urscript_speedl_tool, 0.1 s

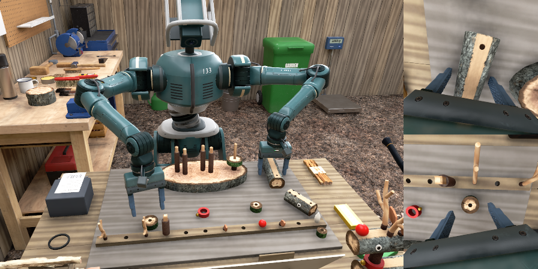R -158 631 741, 5 99 -14, -93 0 -37, 76. L 277 674 1009, 0 100 -1, -100 0 -1, 84. Base. Camera 1556, 0 46 89, 100 -1 0

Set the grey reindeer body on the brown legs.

speedl(in_tool([0.000, 0.000, 0.000, 0.00, 0.00, 0.00]), a=5) # right
rq_move(79) # right
speedl(in_tool([0.000, 0.004, -0.002, 0.00, 0.00, 0.00]), a=5) # left
rq_move(153) # left
set_base([0.000, 0.000, 0.00])
